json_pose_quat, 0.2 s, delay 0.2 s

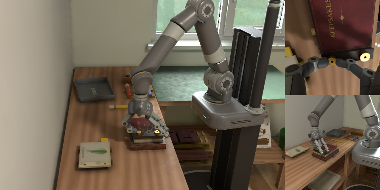R 496 98 77, 0 0 -100, -93 37 0, 16, tips 0 -21 158, 30 125 157, 0 18 160, -30 126 156. Base. Camera 918 1412 913, -28 -86 -42, -95 30 3
{"arm": {"position": [0.496, 0.098, 0.077], "rotation": [0.000, -0.561, 0.828, 0.000], "gripper": 0.016, "thumb": [0.000, -0.021, 0.158], "index": [0.030, 0.125, 0.157], "middle": [0.000, 0.018, 0.160], "ring": [-0.030, 0.126, 0.156]}, "base": [0.000, 0.000, 0.000]}

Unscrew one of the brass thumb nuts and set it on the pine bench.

{"arm": {"position": [0.497, 0.099, 0.077], "rotation": [0.000, -0.543, 0.840, 0.001], "gripper": 0.002, "thumb": [0.000, -0.022, 0.158], "index": [0.030, 0.126, 0.157], "middle": [0.000, 0.019, 0.160], "ring": [-0.030, 0.126, 0.155]}}
